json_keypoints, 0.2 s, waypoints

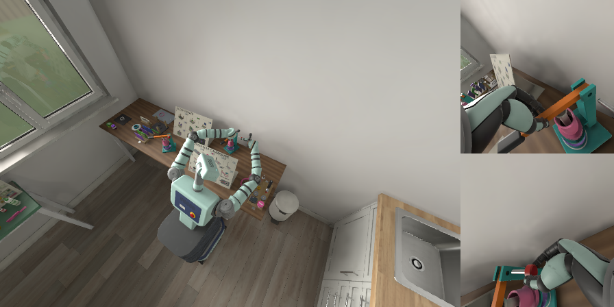R 768 27 187, 0 96 -28, 74 -18 -64, 11, tips 13 23 105, 13 54 105, 6 38 53. L 693 130 194, 22 -11 -97, -20 -98 6, 7, tips 13 -29 105, 19 -48 105, 3 -50 105. Base. Camera -136 -434 1370, 49 31 -82, 56 -83 2
{"right": {"points": [767.7, -88.3, 219.8, 756.2, 29.8, 196.3, 778.9, 24.2, 176.7], "thumb": [13.2, 22.8, 104.7], "index": [13.1, 54.1, 105.4], "middle": [5.6, 37.9, 52.9]}, "left": {"points": [666.2, 143.3, 310.4, 690.3, 116.8, 195.1, 695.7, 143.7, 193.3], "thumb": [13.2, -29.1, 105.1], "index": [18.8, -48.3, 105.4], "middle": [2.9, -50.0, 105.0]}, "base": [0.0, 0.0, 0.000]}

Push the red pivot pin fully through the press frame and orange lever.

{"right": {"points": [768.1, -82.0, 217.3, 759.5, 35.5, 192.4, 774.4, 32.2, 179.5], "thumb": [13.8, 33.7, 101.8], "index": [14.7, 42.8, 102.1], "middle": [5.5, 37.4, 53.6]}, "left": {"points": [666.1, 143.4, 310.8, 690.9, 120.5, 195.2, 694.8, 140.1, 193.9], "thumb": [14.8, -43.0, 100.4], "index": [17.6, -38.1, 101.7], "middle": [3.5, -46.6, 103.7]}}
